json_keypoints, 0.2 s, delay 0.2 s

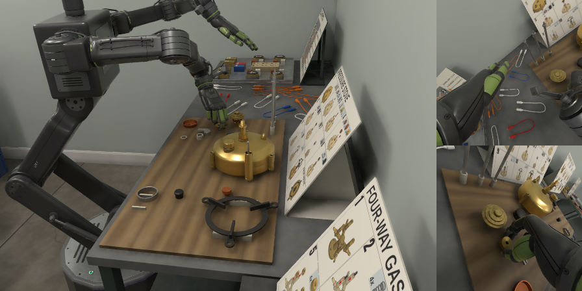R 474 -29 25, 0 0 -100, 47 -88 0, 27, tips 15 24 125, 24 65 126, 7 66 125, -10 40 66, -21 39 59. L 523 142 245, -4 0 -100, -98 20 4, 30, tips 55 -104 74, 27 -143 97, 4 -153 102, -18 -145 98, -40 -123 85. Base. Camera 492 -1297 601, -2 89 -46, 100 -1 -5
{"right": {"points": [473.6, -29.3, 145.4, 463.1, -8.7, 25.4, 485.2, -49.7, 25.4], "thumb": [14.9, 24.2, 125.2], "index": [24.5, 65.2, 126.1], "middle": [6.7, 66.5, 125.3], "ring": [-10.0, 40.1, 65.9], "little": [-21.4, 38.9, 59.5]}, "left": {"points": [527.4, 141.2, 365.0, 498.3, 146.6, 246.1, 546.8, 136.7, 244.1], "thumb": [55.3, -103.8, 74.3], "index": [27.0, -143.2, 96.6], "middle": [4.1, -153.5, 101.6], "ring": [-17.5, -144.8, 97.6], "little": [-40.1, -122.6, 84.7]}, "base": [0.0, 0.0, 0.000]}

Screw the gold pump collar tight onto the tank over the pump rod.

{"right": {"points": [473.3, -30.2, 145.0, 466.8, -17.2, 24.9, 480.8, -43.3, 25.0], "thumb": [15.9, 39.3, 121.6], "index": [22.7, 56.4, 124.3], "middle": [5.7, 61.6, 123.7], "ring": [-10.0, 40.1, 62.9], "little": [-21.4, 39.9, 57.5]}, "left": {"points": [527.5, 141.0, 365.0, 498.4, 146.6, 246.1, 546.9, 136.6, 244.1], "thumb": [55.0, -104.2, 74.4], "index": [27.0, -143.4, 96.1], "middle": [3.9, -153.2, 101.7], "ring": [-17.6, -145.0, 97.1], "little": [-40.1, -122.6, 84.6]}, "base": [-0.1, -0.2, 0.000]}
